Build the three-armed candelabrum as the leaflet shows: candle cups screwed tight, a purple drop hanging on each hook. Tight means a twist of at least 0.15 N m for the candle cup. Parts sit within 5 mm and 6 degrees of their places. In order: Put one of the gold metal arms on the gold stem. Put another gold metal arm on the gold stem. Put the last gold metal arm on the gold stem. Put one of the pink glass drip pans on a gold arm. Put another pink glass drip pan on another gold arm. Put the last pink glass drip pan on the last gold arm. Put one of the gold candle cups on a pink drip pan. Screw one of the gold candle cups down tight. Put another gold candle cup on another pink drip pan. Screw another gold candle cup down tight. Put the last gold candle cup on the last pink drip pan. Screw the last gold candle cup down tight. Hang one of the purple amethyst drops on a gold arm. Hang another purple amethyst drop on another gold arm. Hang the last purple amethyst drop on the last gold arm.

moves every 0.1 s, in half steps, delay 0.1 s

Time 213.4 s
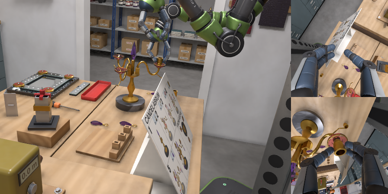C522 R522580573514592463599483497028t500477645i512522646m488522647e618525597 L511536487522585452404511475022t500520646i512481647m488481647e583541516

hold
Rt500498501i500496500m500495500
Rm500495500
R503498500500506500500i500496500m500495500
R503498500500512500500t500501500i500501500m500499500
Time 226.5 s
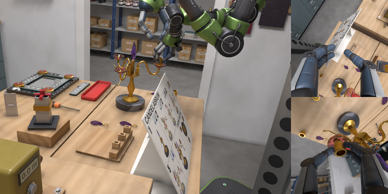C522 R522580573460591513429478434025t500477644i512518646m488519646e614519580 L511536487522585452404511475022t500520646i512481647m488481647e583541516

R507498507503374500500
R504498507504360502500t500501500
R501498507504356502500t500503500m500499499
R498498507505354503500
R498498507505356503500
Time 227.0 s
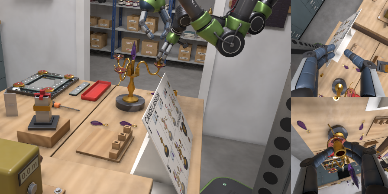C522 R523580573465591477508479403024t500478644i512518646m488519646e628531589 L511536487522585452404511475022t500520646i512481647m488481647e582541516

R497498505505358503500
R497498503504358504500
R496498501504358504500t500502500
R497498500504358504500t500503499
R496496498504364504500
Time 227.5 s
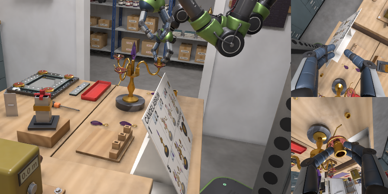C522 R522581573499592460588482456024t500478644i512518646m488519645e624529596 L511536487522585452404511475022t500520646i512481647m488481647e582541516

R497496500501402504500
hold
Rt500503499m500499500
hold
hold
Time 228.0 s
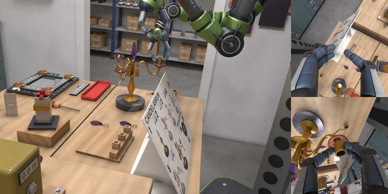C522 R521580573514592463599483497023t500479644i512519646m488519646e618525597 L511536487522585452404511475022t500520646i512481647m488481647e583541516

hold
R504498499t500497502i500496501m500497501
R504498496500502500500
R504498496500506500500i500497500
R503498497500514500500t500504499i500496498m500498499
R504498499500532500500t500513496i500491496m500492497
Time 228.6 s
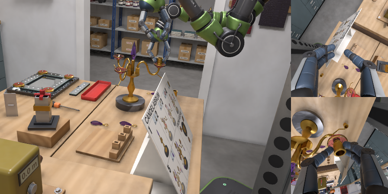C522 R522580573513592463598483494023t500476645i512516647m488517647e618525597 L511536487522585452404511475022t500520646i512481647m488481647e583541516

R504500502500550500500t500515494i500489495m500491496
R507500502497564500500t500516494i500487495m500489496
R505498503497568500500t500518493i500485494m500487495
R505498503499550501500t500521491i500483493m500485494
R504498502500528500500t500524489i500480491m500483492
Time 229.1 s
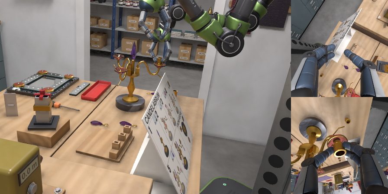C522 R522580573499591459590483459019t500479644i512515646m488515645e625530596 L511536487522585452404511475022t500520646i512481647m488481647e583541516

R504498502t500527487i500479490m500481491
Rt500528486i500478490m500480491
hold
hold
Rt500514495i500488496m500490496
